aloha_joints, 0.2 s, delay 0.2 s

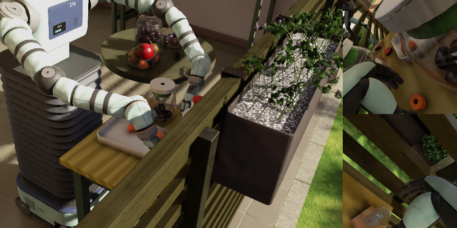R joints 69 34 -48 44 63 -63 50, 713 -269 114, 0 0 -100, 99 -15 0, 65, tips 13 0 104, 17 78 106, 4 78 105. L joints 91 31 -125 48 -13 49 77, 602 115 63, -1 -1 -100, -20 98 0, 53, tips 13 -6 105, 18 -72 105, 3 -72 105. Torso joints 269. Base. Camera 1127 -1040 939, -37 73 -58, 86 50 8
[1.587, 0.532, -2.177, 0.830, -0.232, 0.861, 1.335, 0.66, 0.013, -0.006, 0.105, 0.018, -0.072, 0.105, 0.003, -0.072, 0.105, 1.199, 0.599, -0.843, 0.760, 1.105, -1.101, 0.870, 0.81, 0.013, 0.000, 0.104, 0.017, 0.078, 0.106, 0.004, 0.078, 0.105, 0.269, 0.000, 0.000, 0.000]

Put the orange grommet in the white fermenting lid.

[1.557, 0.506, -2.170, 0.781, -0.235, 0.874, 1.322, 0.58, 0.013, -0.010, 0.105, 0.018, -0.068, 0.105, 0.003, -0.068, 0.105, 1.199, 0.597, -0.843, 0.757, 1.105, -1.100, 0.870, 0.82, 0.013, 0.000, 0.105, 0.017, 0.078, 0.106, 0.003, 0.078, 0.105, 0.269, 0.000, 0.000, 0.000]
